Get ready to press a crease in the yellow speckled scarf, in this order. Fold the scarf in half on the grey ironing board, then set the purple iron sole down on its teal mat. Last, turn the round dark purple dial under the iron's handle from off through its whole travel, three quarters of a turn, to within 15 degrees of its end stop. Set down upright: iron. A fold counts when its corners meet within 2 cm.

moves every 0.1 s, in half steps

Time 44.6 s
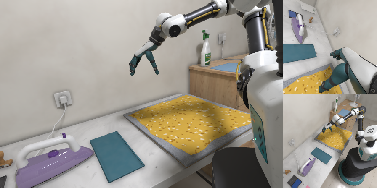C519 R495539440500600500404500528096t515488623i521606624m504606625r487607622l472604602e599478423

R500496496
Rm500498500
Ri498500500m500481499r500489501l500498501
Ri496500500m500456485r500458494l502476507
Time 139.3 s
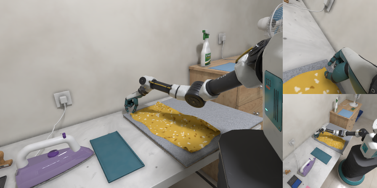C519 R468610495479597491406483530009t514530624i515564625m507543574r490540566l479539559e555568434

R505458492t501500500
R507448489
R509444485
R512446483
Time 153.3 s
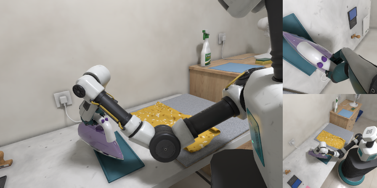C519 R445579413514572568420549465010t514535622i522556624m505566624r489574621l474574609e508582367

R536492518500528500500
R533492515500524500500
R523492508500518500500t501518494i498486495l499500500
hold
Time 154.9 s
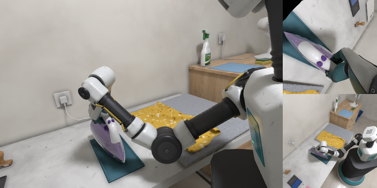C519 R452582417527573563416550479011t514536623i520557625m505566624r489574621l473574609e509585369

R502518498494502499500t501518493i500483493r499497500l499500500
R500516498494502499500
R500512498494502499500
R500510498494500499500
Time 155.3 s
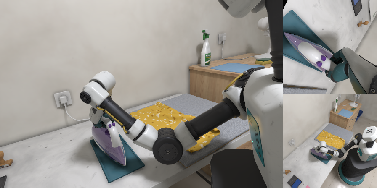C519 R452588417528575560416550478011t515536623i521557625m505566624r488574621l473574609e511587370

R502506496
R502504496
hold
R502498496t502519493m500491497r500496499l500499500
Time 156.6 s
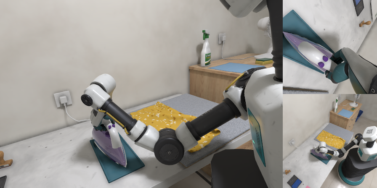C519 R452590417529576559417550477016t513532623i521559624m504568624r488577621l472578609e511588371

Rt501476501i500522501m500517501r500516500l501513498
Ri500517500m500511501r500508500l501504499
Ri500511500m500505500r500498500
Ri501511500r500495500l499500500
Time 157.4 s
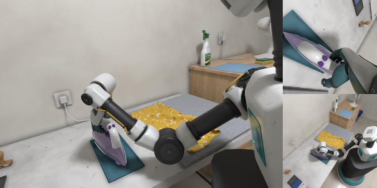C519 R452590417529576559416550477064t514506624i520584625m504588625r488589622l473588610e511588371

hold
Ri501508500
Ri500496501
Ri500493501
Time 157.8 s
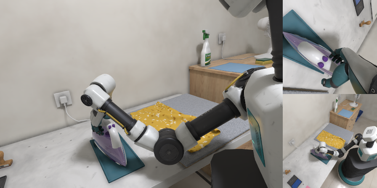C519 R452591417529576559417550477070t514506624i521595625m504588625r488589622l473588610e511588371

hold
R502494496i500497500
R502484496e502486502
R502466498500500502500i500498500e506466503
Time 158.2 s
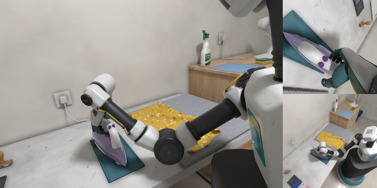C519 R452590417529576559417550477067t514506624i521589625m504588625r488589622l473588610e511588371

R502446498e510444503
R502436498e510434503
R502438496e508434503
R500444498e508438503
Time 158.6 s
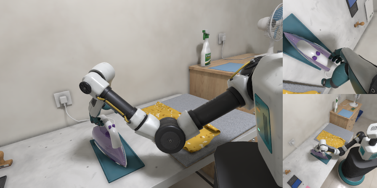C519 R452578417528576559416549477067t514506624i521588625m504588625r488589622l473588610e513576372

R500452498e510444503
R500458498e512446501
R502458498e512446501
R502454498e512444501
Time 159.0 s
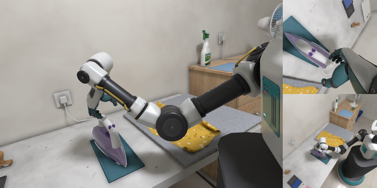C519 R452570417528576558416549477067t514506624i521588625m504588625r488589622l473588610e515565372

R500460498e512446501
R500474496e512456501
R500490498500500498500
R500498498
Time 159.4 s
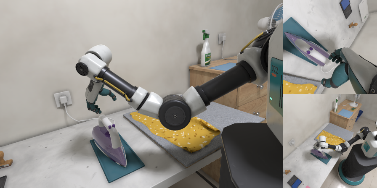C519 R452565417528576558416549477067t514506624i521588625m504588625r488589622l473588610e517557372

hold
hold
hold
R504490498495498510500t501498500i500502500m500501500r500501500l499504499
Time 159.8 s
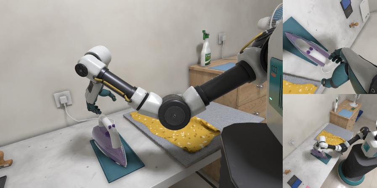C519 R452566417529576558417550477067t514506624i521588625m504588625r488589622l473588610e517557372

R504490500486496517500t501493500i500507500m500506500r500506500l500507497
R506490505480494524500r500506500l500507497
R505490507475492528500
R507490507475492530500
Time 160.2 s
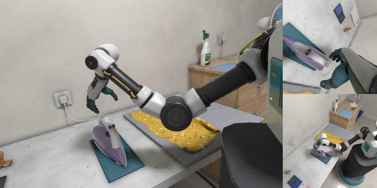C519 R452565418516585550412535468079t515500624i521594625m504594625r488594622l474592608e519561376

R508492505473492532500
R510492505473492532500
R510492505473492532500
R512494505473494530500
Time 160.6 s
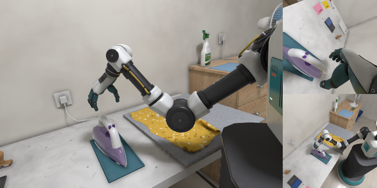C519 R453564419498593536409513460080t515499624i521594625m504594625r488595622l474592608e525568386

R512496503473494530500
R514498503473492532500
R514500503475492532500
R516502504473492532500
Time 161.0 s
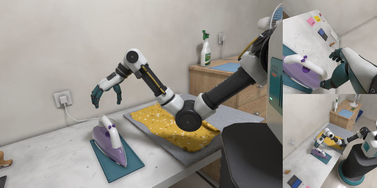C519 R454564419475595516412484455080t515499624i521594625m504594625r488595622l474592608e537576398

R516504502473492532500
R518506502473492532500
R518508502473492532500
R516510502473492532500
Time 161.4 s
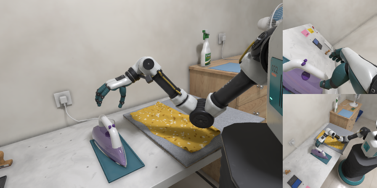C519 R456566419455590498420459456080t515499624i521594625m504594625r488595622l474592608e555581411

R514514501473492532500
R514518501473492532500
R512522503473492532500
R510524503473492532500
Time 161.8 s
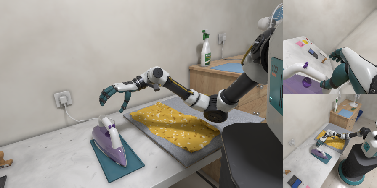C519 R458569419439577480433437461080t515499624i521594625m504594625r488595622l474592608e572581421

R508524501473492532500
R504528498473492530500
R500528498475492530500
R494530495477494526500
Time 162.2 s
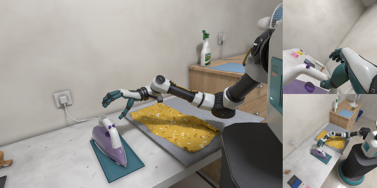C519 R458574419427558464449419471080t515499624i521594625m504594625r488595622l474592608e580580424

R491526493482494520500
R485524487489496513500
R483520484
R481516484
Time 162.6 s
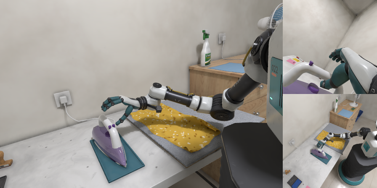C519 R456580417423547458458412478080t515499624i521594625m504594625r488595622l474592608e577582422

R481512486
R479508486
R479506486
R487500489
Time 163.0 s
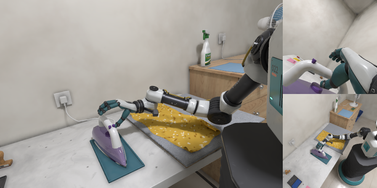C519 R452582415423548458458412478080t515499624i521594625m504594625r488595622l474592608e573584418

hold
hold
R502496498
hold
hold
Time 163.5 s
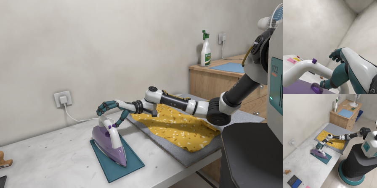C519 R451582415423548458458412477080t515499624i521594625m504594625r488595622l474592608e572584417

R500496498
hold
R500496498
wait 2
R492500501
R483506504
R485512505
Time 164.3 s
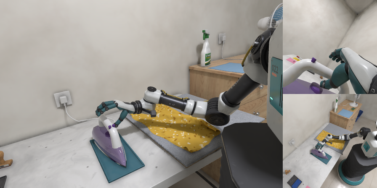C519 R450583415423548458458412477080t515499624i521594625m504594625r488595622l474592608e570584417

R494514501
R505508494
R511502489
R513500485t500498500
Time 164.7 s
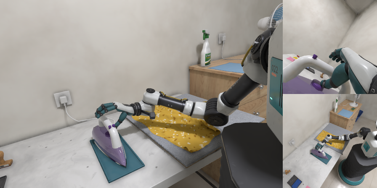C519 R449585415423548458458412477077t515502624i521594625m504594625r488595622l474592608e570584416

R511498485
R506498484t500496500
R504498482
R500498482t501495500
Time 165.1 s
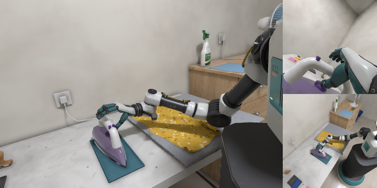C519 R450585413423548458458412477077t514502625i521594625m504594625r488595622l474592608e571585415

R496498482t502494499
R492498483
R490498483t502493499
R487500487t502493499
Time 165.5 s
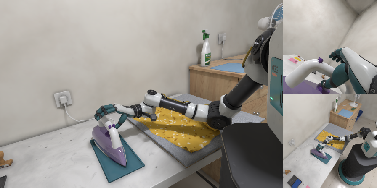C519 R449585410423548458458412477078t514502624i521594625m504594625r488595622l474592608e570586413

R487500491t503493499
R484500494t503492499
R484500498
R486500501
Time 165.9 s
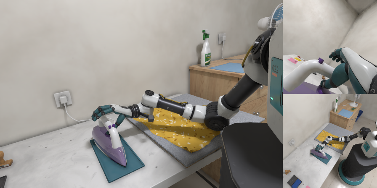C519 R446585409423548458458412477078t515501624i521594625m504594625r488595622l474592608e567586411

R487500505t502492499
R489500509l499503499
R491502511t501492499
R495500514t499492499
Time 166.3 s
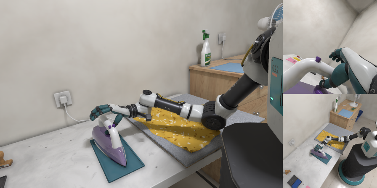C519 R444585411423548457458412477079t518500625i521594625m504594625r488595622l473594607e564585412

R499500514t498491499
R505500515t497490498
R507502515
R511502513t497490498
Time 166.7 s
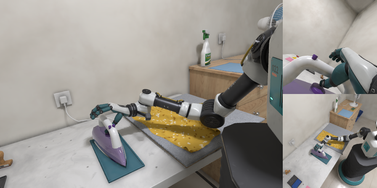C519 R444585414423548457458412478078t517501625i521594625m504594625r488595622l473595607e564584414

R513500511t497489498
R515500508
R518502506
R518502500
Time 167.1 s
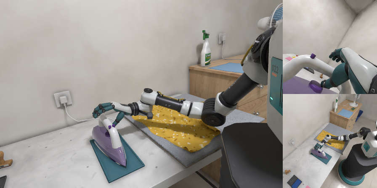C519 R446585416423548458458412477079t513500625i521594625m504594625r488595622l473595607e566583416

R518502496t501489497
R517502492t502488497
R515502489t503488497
R511502487t504489498
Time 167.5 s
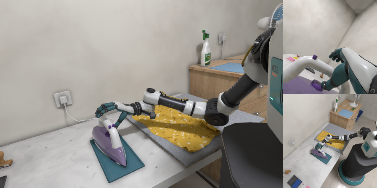C519 R449585415423548458458412477080t512499624i521594625m504594625r488595622l473595607e570584416

R509502485t504490498
R506502482t504491498
R504502482
R501494486t504493499
